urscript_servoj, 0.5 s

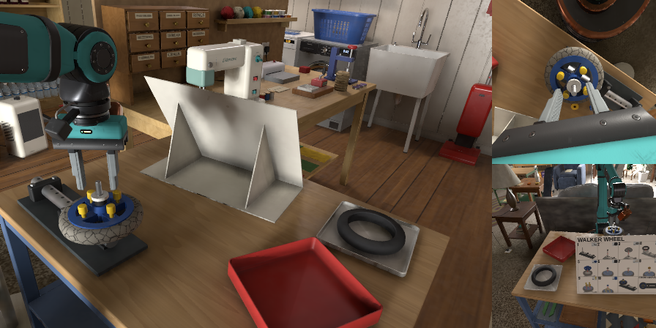R joints -38 -18 119 0 79 -31, 382 247 156, 0 -1 -100, -93 37 0, 45. Camera 337 -352 488, 45 77 -45, 88 -47 7
servoj([-0.6571, -0.3157, 2.0770, -0.0038, 1.3869, -0.5341])
rq_move(151)

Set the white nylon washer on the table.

servoj([-0.6552, -0.3118, 2.1124, -0.0037, 1.3463, -0.5362])
